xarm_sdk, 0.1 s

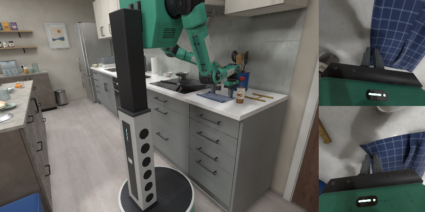R 609 -205 13, 1 0 -100, -99 16 -1, 10. L 633 -41 13, 1 0 -100, -99 17 -1, 10. Base. Camera -603 -831 414, 60 73 -34, 76 -65 -5
right.set_servo_cartesian([609.3, -204.7, 13.2, -179.2, 0.1, -99.0])
right.set_gripper_position(74)
left.set_servo_cartesian([632.6, -40.7, 13.1, -179.5, 0.3, -99.6])
left.set_gripper_position(75)
base.move(0.0, 0.0, 0.0)

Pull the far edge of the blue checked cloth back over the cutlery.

right.set_servo_cartesian([603.9, -204.3, 10.1, -179.4, 0.1, -99.0])
right.set_gripper_position(42)
left.set_servo_cartesian([627.5, -38.5, 8.9, -179.2, 0.4, -99.5])
left.set_gripper_position(37)
base.move(0.1, 0.0, 0.0)
